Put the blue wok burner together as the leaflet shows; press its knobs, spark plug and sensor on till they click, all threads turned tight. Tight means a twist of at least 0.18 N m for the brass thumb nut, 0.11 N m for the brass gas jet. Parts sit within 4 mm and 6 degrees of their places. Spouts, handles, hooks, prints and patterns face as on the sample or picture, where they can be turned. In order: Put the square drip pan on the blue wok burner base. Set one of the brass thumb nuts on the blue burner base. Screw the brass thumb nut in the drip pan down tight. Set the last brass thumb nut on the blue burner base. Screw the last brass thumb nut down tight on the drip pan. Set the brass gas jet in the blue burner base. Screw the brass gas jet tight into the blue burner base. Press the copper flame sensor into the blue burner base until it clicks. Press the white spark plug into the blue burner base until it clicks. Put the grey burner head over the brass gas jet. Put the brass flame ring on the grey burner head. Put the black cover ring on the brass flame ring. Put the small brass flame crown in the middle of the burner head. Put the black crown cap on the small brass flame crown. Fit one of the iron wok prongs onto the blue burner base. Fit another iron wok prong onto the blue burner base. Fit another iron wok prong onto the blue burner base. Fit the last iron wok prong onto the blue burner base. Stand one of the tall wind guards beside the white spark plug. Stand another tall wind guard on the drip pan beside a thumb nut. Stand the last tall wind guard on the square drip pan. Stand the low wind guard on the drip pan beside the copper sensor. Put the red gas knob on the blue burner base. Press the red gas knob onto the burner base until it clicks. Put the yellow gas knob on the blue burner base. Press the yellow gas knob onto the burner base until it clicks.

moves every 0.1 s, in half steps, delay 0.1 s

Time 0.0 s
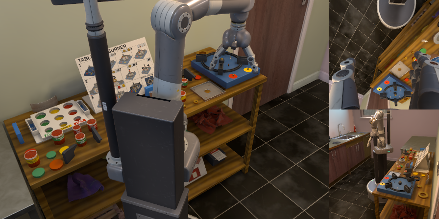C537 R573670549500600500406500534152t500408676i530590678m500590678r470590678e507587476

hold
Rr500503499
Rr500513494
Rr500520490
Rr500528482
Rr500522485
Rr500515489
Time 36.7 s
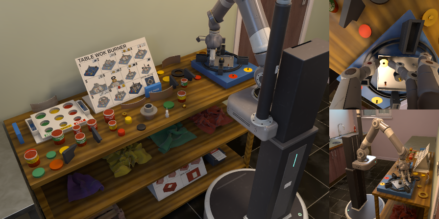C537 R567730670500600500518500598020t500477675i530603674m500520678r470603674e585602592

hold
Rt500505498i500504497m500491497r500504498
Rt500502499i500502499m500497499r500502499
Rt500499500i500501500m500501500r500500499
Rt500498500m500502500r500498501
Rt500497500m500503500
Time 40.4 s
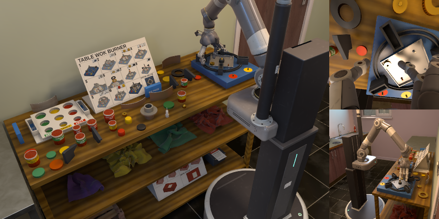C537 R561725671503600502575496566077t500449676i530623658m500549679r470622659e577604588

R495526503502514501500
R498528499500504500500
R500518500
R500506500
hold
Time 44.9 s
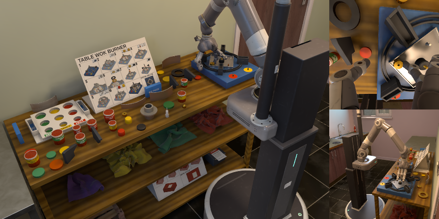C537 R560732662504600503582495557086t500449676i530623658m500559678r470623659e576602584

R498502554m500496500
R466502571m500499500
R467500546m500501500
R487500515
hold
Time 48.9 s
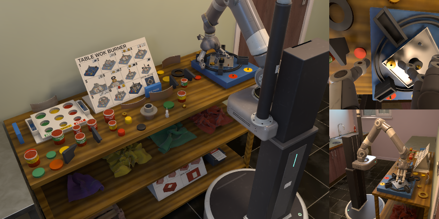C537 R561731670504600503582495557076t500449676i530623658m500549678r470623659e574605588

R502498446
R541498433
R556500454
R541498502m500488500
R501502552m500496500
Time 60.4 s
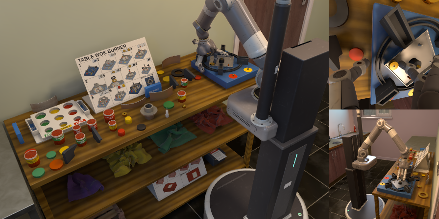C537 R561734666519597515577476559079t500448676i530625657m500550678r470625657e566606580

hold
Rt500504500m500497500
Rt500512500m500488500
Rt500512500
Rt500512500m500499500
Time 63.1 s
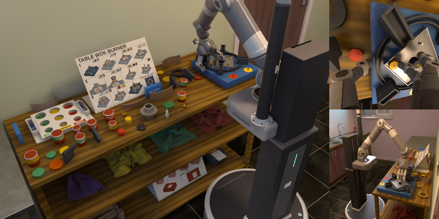C537 R561734667519597513579477557066t500455675i530596676m500545678r470596676e566607581

R500500500502500501500t500497500m500502500r500501500
R500500500t500497500m500503500
Rt500492500i500509495m500507500r500509495
R500494500t500492500i500517490m500507500r500518489
R502488501t500494500i500520487m500503500r500519487
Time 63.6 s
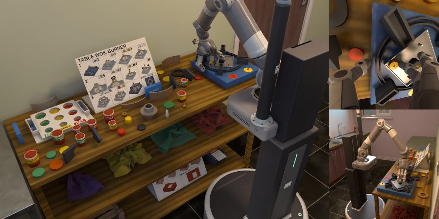C537 R561734667519597514577476559075t500451675i530598675m500550678r470599675e566607580

R500478500i500516489r500517488
R500470500i500512491r500512491
R500466500i500508493r500508494
R500470500i500505496
R500480500i500503497r500502498
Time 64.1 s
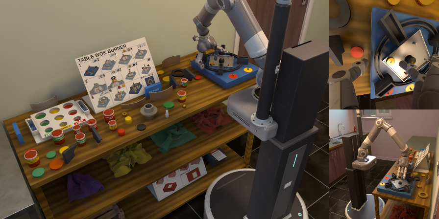C537 R561728666519597514577476559084t500445675i530622660m500553678r470623659e568604578

hold
Rr500502498
Rr500503497
Rt500501501r500503497
R490498491t500510501m500491500
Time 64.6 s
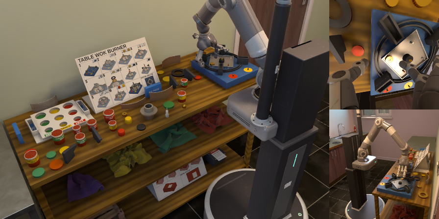C537 R561725666519597514577476559084t500445675i530624657m500553678r470622659e569603577

R473498477499498502500t500512500m500488500
R452498458499496504500t500512500m500488500r500503497
R434498442497494503500t500512500m500488500
R422498432497494503500t500512500m500488500
R419500429497494503500t500512500m500488500e489496461
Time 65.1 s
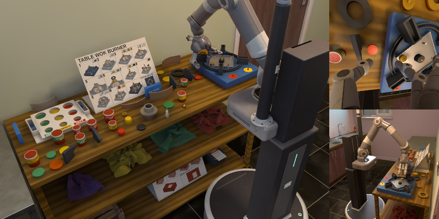C537 R551725658517598514576478561060t500457676i530624657m500540678r470621660e569602572

R419498429496492505500t500505499i500500501m500493499e490498464
R419498429496492505500t500516495i500496504m500476492r500501499
R419498429496494505500t500503499i500500501m500496499r500504497
R417498429496494505500t500515496i500496504m500480494r500501499
R419498429496494505500t500498502i500502498m500508504r500504496
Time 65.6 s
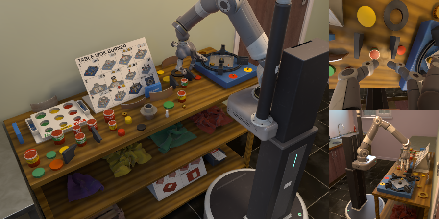C537 R526724637512599512573483567024t500473674i530624658m500520675r470621660e567601563

R419498431496492505500
R419498431498492506500m500512504
R417498429498494508500
R419498429496494507500i500504496r500501499
R419498429496494505500
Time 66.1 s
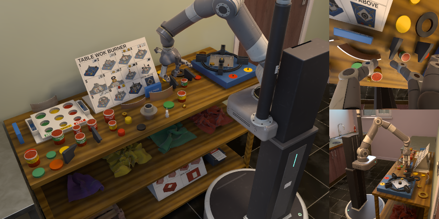C537 R502724618506599511569488571031t500472676i530622659m500526678r470624657e563603556

R419500429498494506500
R419500429498492506500
R419496431498492506500
R419498429496492507500
R419498429496494507500
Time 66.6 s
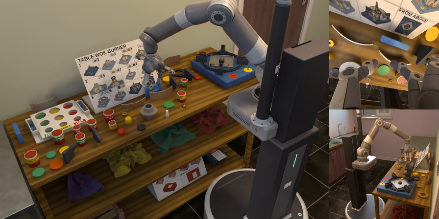C537 R479723599501600509564493576032t500471676i530622659m500527678r470625657e556608550

R419498429498494506500
R419498431498494506500
R420500432498492508500
R424506435498492508500
R429514439498494506500
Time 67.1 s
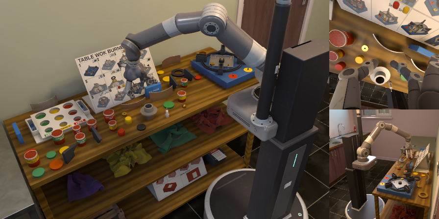C537 R457723580495600507560497580032t500471676i530622659m500527678r470625657e547616544

R441532448498496506500
R457552462499496504500
R475556478
R490552493
R498534499
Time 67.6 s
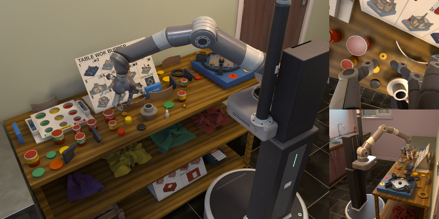C537 R444734569493600506557499582032t500471676i530622659m500527678r470625657e538627541

hold
R502500501
hold
R500500500499500502500
R498490501
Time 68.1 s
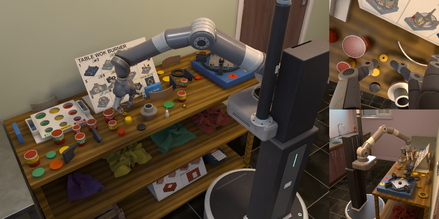C537 R444738569492600506557500582032t500471676i530622659m500527678r470625657e537629541

R496476501
R496476501
R496490501501500502500
R496500501
R498500499500500500500
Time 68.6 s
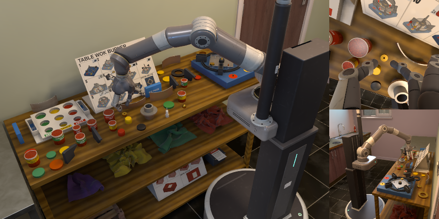C537 R443734569491599506557500582032t500471676i530622659m500527678r470625657e538627541

hold
hold
R502502501
R502514501
R502526501
R500538500501500498500
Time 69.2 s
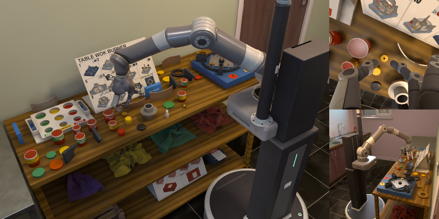C537 R443735569491599506557500582032t500471676i530622659m500527678r470625657e537628541

R500542500
R500534500
R502524501
hold
R500502500
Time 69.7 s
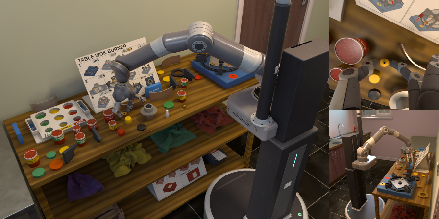C537 R443744569492599506557499582032t500471676i530622659m500527678r470625657e534632541

hold
hold
Rt500504500i500503498m500496500
Rt500507500m500493500
Rt500503500i500501499m500495499r500498502
Rt500502500i500501499m500497500r500500501
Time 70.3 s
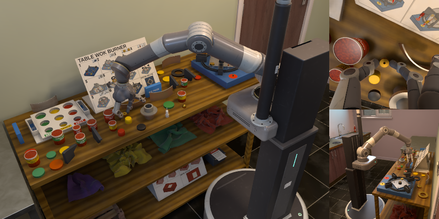C537 R443745569492599506557500582025t500475676i530624658m500523678r470625657e534633541

Rm500497499
Rt500504499i500497503m500493498r500497503
Rt500507498i500493506m500489496r500493506
Rt500508497m500489496r500491507
Ri500492506m500489496r500491507
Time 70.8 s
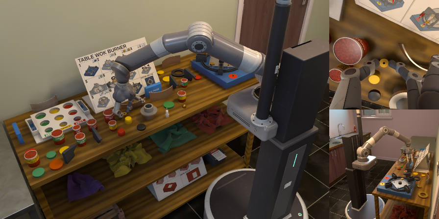C537 R443745569492599506557500582022t500475676i530620661m500521677r470620661e534633541

Ri500492506r500492506
Ri500492506m500489497r500492505
Rt500507498i500492505r500492505
Ri500492505r500492505
R500496500i500493504r500492505
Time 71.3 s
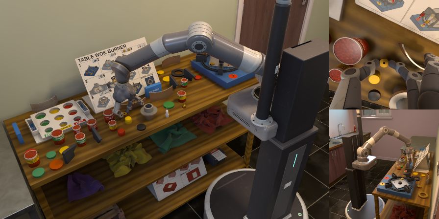C537 R443745569492599506557500582022t500476675i530610668m500521678r470608670e534633541

R500478500i500492504r500493504
R502454501
R510430507498496499500i500494503
R524422518498492499500i500494503r500498501
R545434539501484498500
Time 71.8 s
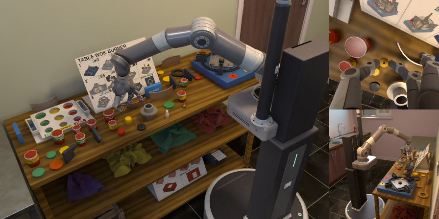C537 R444734570491599506555500583022t500476675i530599674m500521678r470600675e537628542

R565454553501476498500
R577472563499472498500
R582484567499470496500
R583490569499468496500e544458532
R583490569499468496500
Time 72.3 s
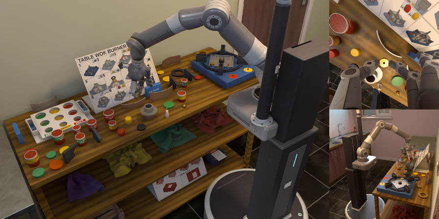C537 R463724586492600504533499594022t500476675i530595676m500521678r470598675e550612550

R585490570501470496500
R585490570501470498500
R583490569499468498500
R585490570499468496500
R585492570499470496500
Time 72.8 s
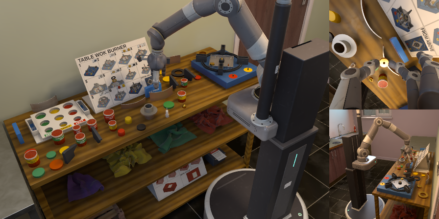C537 R487721604493600501503499600022t500476675i530595676m500521678r470598675e564602559

R583490569499470498500
R583490569501468498500
R585490570501468498500
R585492570499468498500
R583492569499470498500
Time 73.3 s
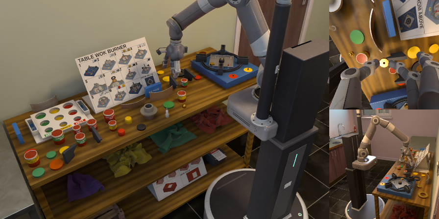C537 R511719623494600499473500596022t500476675i530595676m500521678r470598675e576597568

R583492569499470498500
R583490569500468500500
R585490570500468500500
R585490570499468498500
R583490569499470498500
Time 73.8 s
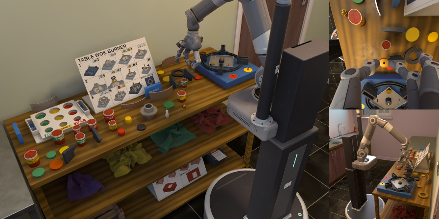C537 R535717642495600496446501584022t500476675i530595676m500521678r470598675e585595575

R583492569500470500500
R585492570500468500500
R585490570498468499500
R583492569498468499500
R583492569500468500500e510512536
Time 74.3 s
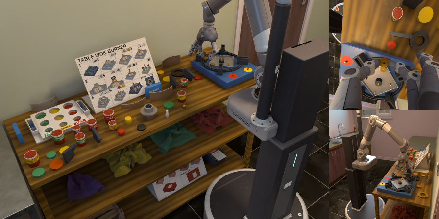C537 R558714661496600493423502564022t500476675i530595676m500521678r470598675e591596584

R585490570500468500500e509514538
R583490569499470502500
R583492569499470502500
R582494567500468500500
R579502564498470499500
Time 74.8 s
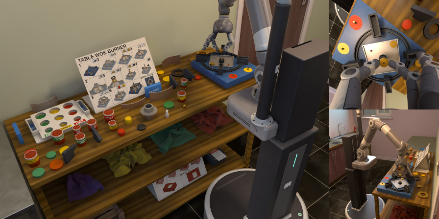C537 R582712679497600491408501538022t500476675i530595676m500521678r470598675e595600595

R572514560498474501500
R556536549499480502500
R538552533502486501500
R518554516502492499500
R507546504
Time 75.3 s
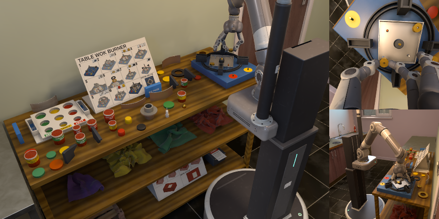C537 R597719691498599489402500520022t500476675i530595676m500521678r470598675e600608609

R502526499500500500500
hold
hold
R498500499
hold
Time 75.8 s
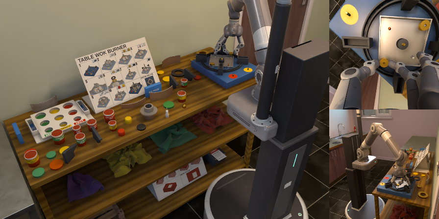C537 R598725692498599490402500519022t500476675i530595676m500521678r470598675e600610612

R500502500
R502504501500498500500
R502508501
R500508500
R500508500
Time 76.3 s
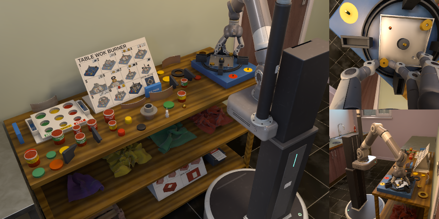C537 R598727692498599489402500518022t500476675i530595676m500521678r470598675e600611612

R500508500
R500510500
R500508500
R498508499
R498508499
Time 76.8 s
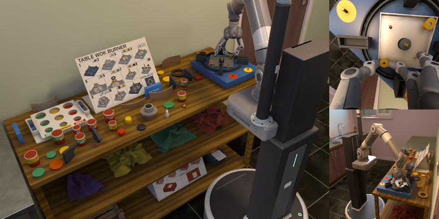C537 R598729692498599490402500518022t500476675i530595676m500521678r470598675e600612613

R500506500
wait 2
Rt500504499m500495498
Rt500501500m500499500
Rt500498500m500502500
Rt500497500m500503500
Rt500496500m500504500
Rt500495500i500508496m500505500r500507496
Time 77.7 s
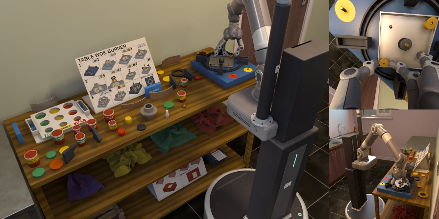C537 R598730692498599490402500518025t500474676i530595676m500523678r470598675e600612614

Ri500517491r500515491
Rt500498500i500517490r500516490
Ri500516489r500515490
Ri500513490r500512490
Ri500512491r500510492
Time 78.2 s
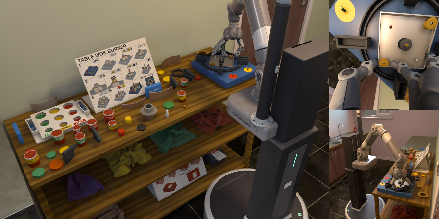C537 R598730692498599490402500518034t500470676i530614665m500528678r470617664e600612614

hold
Ri500504497
Ri500501499r500503497
R500496500
R500488500
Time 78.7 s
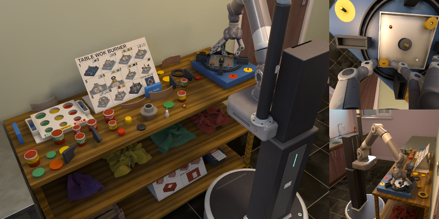C537 R598730692498599490402500518034t500470676i530624658m500528678r470624658e600612614

R500482500i500502498r500503497
R500480500
R500482500
Ri500503497
hold
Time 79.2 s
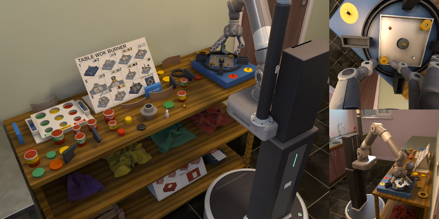C537 R598725692498599490402500518034t500470676i530623659m500528678r470622660e600611612

hold
hold
R504500499501488502500t500492500m500509500
R509500497503474503500t500483500m500517500
R512498495503468503500t500479500m500521500r500504496
R512498495503464503500t500484500m500515500
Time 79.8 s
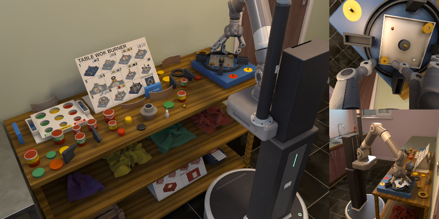C537 R599726692498600491400499508047t500464676i530622659m500534678r470622660e602610611

R511498497505462506500
R514498496505464506500
R514498494505464504500r500505496e511492491
R514498496505464504500e509492490
R509500497505464504500r500503497
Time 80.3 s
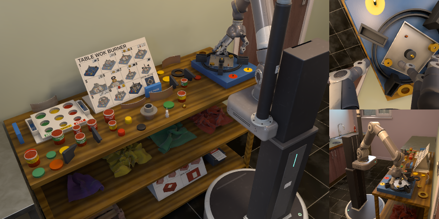C537 R603725691497600494404495473077t500449676i530622659m500549678r470622659e606607609

R512504495503464503500
R513512498504468501500
R509520499504476501500
R505526497502488501500
R501528498
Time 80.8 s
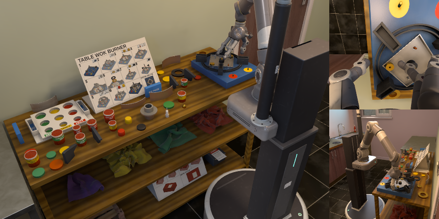C537 R605728690496600497417495445077t500449676i530622659m500549678r470625656e610606608

R500518500500500500500
hold
R500498500
hold
R501500502
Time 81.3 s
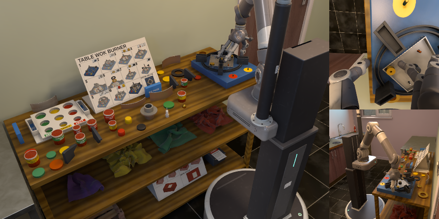C537 R606731690496600497418495444077t500449676i530622659m500549678r470625656e610607610

R519500512
R529500528
R500500554501500502500
R459502567
R445498544m500491500
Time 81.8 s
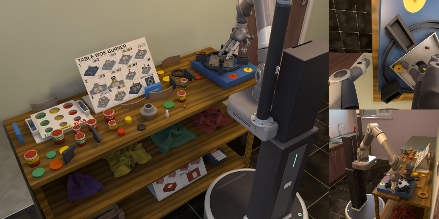C537 R607731697495600497418494443089t500449676i530622659m500561678r470625656e611611614

R459500496501502498500m500487500
R502496446m500496500
R540498431m500499500
R554500466m500501500
R541500515
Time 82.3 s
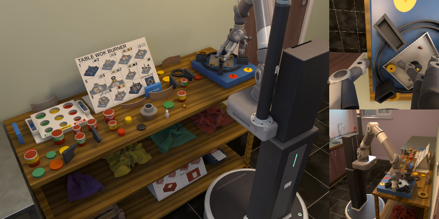C537 R606731691496600498418495443076t500449676i530622659m500548678r470625656e610608611

R496502553m500501500
R459502567
R445498544m500491500
R462502495m500488500
R499498448m500496500e493470467
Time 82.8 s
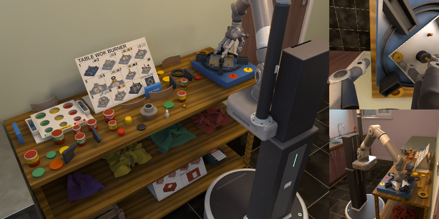C537 R601732701496600496418494443079t500448676i530622659m500551678r470625656e609614617

R538496432m500499500
R552500466m500501500
R542500513
R498502554
R458502569
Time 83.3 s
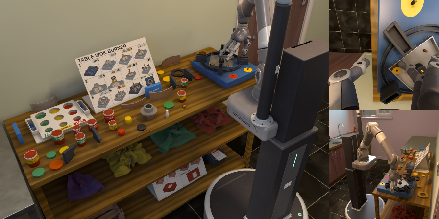C537 R609731694495600497418495444081t500448676i530622659m500552678r470625656e611608611

R445498544m500491500
R462502495m500488500
R501498448m500496500
R538496432m500499500
R552500466m500501500
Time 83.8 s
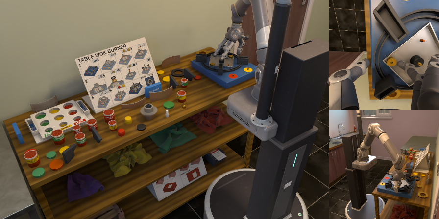C537 R603731694496600497418495443076t500449676i530622659m500548678r470625656e608611614

R542500513
R498502554
R458502569
R445498544m500491500
R462502495m500488500
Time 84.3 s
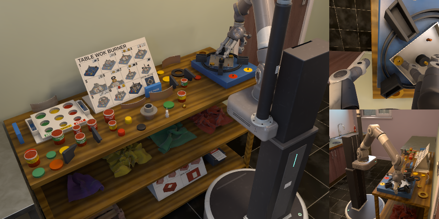C537 R603731701495600497418495443083t500448676i530622659m500555678r470625656e610613616

R499498448m500496500e493470467
R538496432m500499500e510460455
R552500466m500501500
R542500513
R498502554
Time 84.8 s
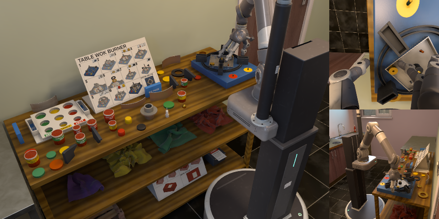C537 R608731691495600498418495444077t500448676i530622659m500549678r470625656e610608610

R458502569
R445498544m500491500
R462502495m500488500
R501498448m500496500
R534496429m500499500
